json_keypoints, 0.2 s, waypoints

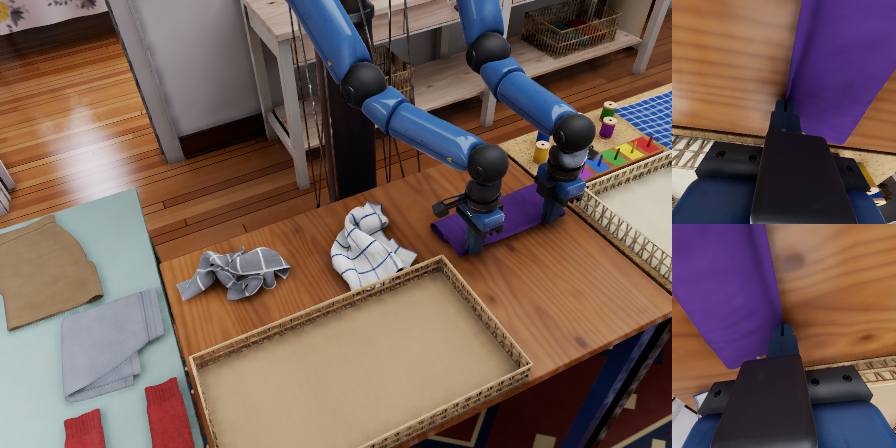R 578 -21 20, 0 0 -100, 100 0 0, 2. L 578 180 21, 0 0 -100, -100 1 0, 2. Base. Camera 1200 -554 872, -67 24 -70, 40 91 -7
{"right": {"points": [578.2, -20.4, 140.2, 567.3, -20.7, 20.2, 589.1, -20.8, 20.2]}, "left": {"points": [578.3, 179.7, 140.9, 567.3, 179.6, 20.9, 589.2, 179.5, 20.9]}, "base": [0.0, 0.0, 0.000]}

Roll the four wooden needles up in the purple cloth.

{"right": {"points": [578.3, -20.4, 138.1, 564.0, -20.8, 18.1, 592.7, -20.8, 18.1]}, "left": {"points": [578.2, 179.3, 138.4, 564.2, 179.3, 18.5, 592.1, 179.1, 18.4]}, "base": [0.0, -0.7, -0.001]}
